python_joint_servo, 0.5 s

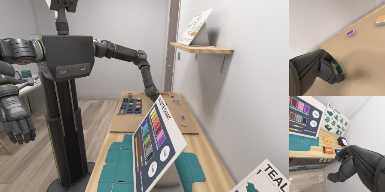R joints 119 85 -124 125 63 -57 47, 462 -340 278, 0 0 -100, 100 2 0, 47, tips 13 9 104, 18 69 105, 3 69 105, -11 69 102, -23 71 92. L joints 53 72 -97 98 29 -65 124, 408 481 25, 0 0 -100, -38 -93 1, 17, tips 13 -18 104, 12 -59 105, 6 -36 63, -8 -34 55, -17 -33 50. Torso joints 865. Base. Camera 985 -431 563, -59 72 -36, 77 64 3
right.servo_j([2.078, 1.490, -2.167, 2.183, 1.091, -0.991, 0.825])
right.gripper.move(0.047)
right.move_thumb(0.013, 0.009, 0.104)
right.move_index(0.018, 0.069, 0.105)
right.move_middle(0.003, 0.069, 0.105)
right.move_ring(-0.011, 0.069, 0.102)
right.move_little(-0.023, 0.071, 0.092)
left.servo_j([0.920, 1.264, -1.700, 1.703, 0.502, -1.128, 2.167])
left.gripper.move(0.017)
left.move_thumb(0.013, -0.018, 0.104)
left.move_index(0.012, -0.059, 0.105)
left.move_middle(0.006, -0.036, 0.063)
left.move_ring(-0.008, -0.034, 0.055)
left.move_little(-0.017, -0.033, 0.050)
torso.move(0.865)
base.move(0.000, 0.000, 0.000)

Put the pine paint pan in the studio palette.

right.servo_j([2.079, 1.493, -2.167, 2.187, 1.091, -0.993, 0.824])
right.gripper.move(0.046)
right.move_thumb(0.012, 0.010, 0.104)
right.move_ring(-0.010, 0.069, 0.102)
right.move_little(-0.023, 0.070, 0.091)
left.servo_j([0.917, 1.476, -1.700, 1.979, 0.419, -1.143, 2.134])
left.gripper.move(0.000)
left.move_thumb(0.014, -0.033, 0.101)
left.move_index(0.014, -0.045, 0.102)
left.move_middle(0.006, -0.036, 0.058)
left.move_ring(-0.008, -0.034, 0.051)
left.move_little(-0.018, -0.033, 0.047)
